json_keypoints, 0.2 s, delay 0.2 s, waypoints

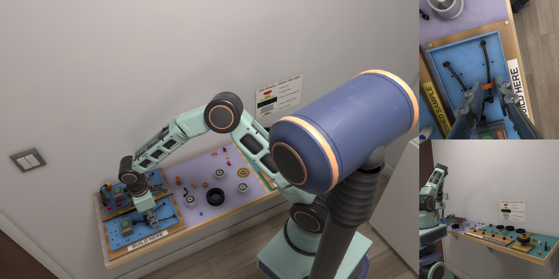R 482 294 50, -1 -1 -100, -94 35 1, 24. Base. Camera -161 465 1005, 57 -43 -70, -68 -72 -11
{"arm": {"points": [482.7, 294.4, 170.2, 502.0, 286.2, 50.1, 461.1, 301.3, 50.4]}, "base": [0.0, 0.0, 0.000]}

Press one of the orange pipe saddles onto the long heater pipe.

{"arm": {"points": [483.0, 296.5, 170.2, 497.3, 290.0, 50.2, 467.2, 300.9, 50.3]}, "base": [-0.1, -0.4, 0.000]}
